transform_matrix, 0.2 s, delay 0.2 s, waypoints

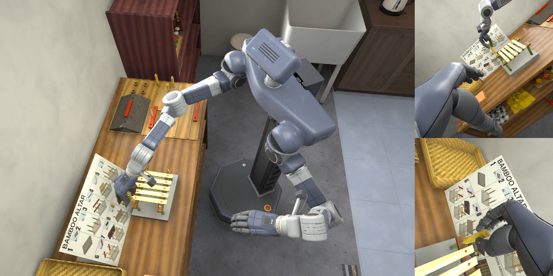R 692 77 237, 2 0 -100, 97 26 2, 9, tips 15 35 124, 24 58 125, 6 60 125, -10 41 60, -22 40 54. L 313 409 395, 19 -15 -97, -77 60 -24, 96, tips 15 12 123, 21 -106 124, 4 -106 125, -13 -107 122, -28 -104 102. Base. Camera 550 594 1374, -20 -49 -85, -92 38 0
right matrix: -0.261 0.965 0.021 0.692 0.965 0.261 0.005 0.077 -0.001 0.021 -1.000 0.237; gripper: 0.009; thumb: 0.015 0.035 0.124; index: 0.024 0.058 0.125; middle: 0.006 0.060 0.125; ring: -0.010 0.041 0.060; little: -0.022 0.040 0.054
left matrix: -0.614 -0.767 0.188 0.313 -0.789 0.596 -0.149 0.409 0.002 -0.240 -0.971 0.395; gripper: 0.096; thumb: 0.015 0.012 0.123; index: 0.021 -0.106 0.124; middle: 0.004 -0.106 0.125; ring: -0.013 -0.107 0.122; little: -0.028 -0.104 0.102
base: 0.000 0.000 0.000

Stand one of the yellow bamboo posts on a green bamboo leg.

right matrix: -0.261 0.965 0.021 0.691 0.965 0.261 0.005 0.075 0.000 0.021 -1.000 0.223; gripper: 0.000; thumb: 0.016 0.040 0.123; index: 0.023 0.056 0.125; middle: 0.006 0.059 0.124; ring: -0.010 0.042 0.060
left matrix: -0.614 -0.766 0.192 0.313 -0.790 0.598 -0.139 0.409 -0.009 -0.237 -0.971 0.395
